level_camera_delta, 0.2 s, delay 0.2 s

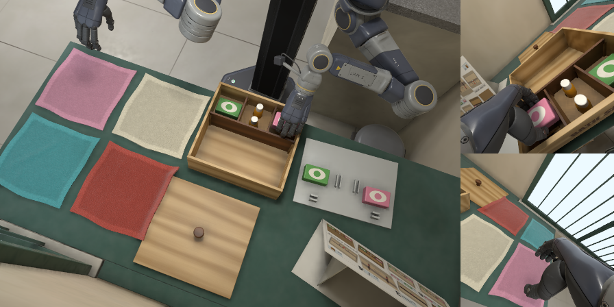R -309 887 694, 0 100 0, -40 0 -91, 62, tips 15 8 125, 21 85 125, 4 86 125, -12 86 122, -28 89 109. L 241 1037 510, 0 100 1, 40 -1 92, 46, tips 15 -16 124, 21 -78 125, 4 -77 125, -13 -76 122, -27 -73 109. Base. Camera 1130, 6 93 36, 100 -7 0

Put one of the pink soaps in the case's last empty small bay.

R500500500500500500501t500500500i500500501m500500500r500500500l500501500 L500500500500500500508t500505500i500495500m500495500r500495500l500495500 B500500500
